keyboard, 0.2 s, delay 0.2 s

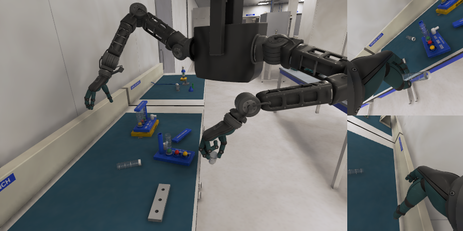R -382 317 974, 0 100 0, -63 0 -78, 96, tips 15 -12 123, 21 106 124, 4 106 125, -13 107 122. L 122 428 640, -2 100 -7, 100 1 -7, 23, tips 16 -26 124, 24 -63 126, 7 -65 125, -10 -43 56. Base. Camera 555, -2 38 92, 100 5 0

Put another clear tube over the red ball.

L> a18 r5 w24 k6 e13 j3 x15
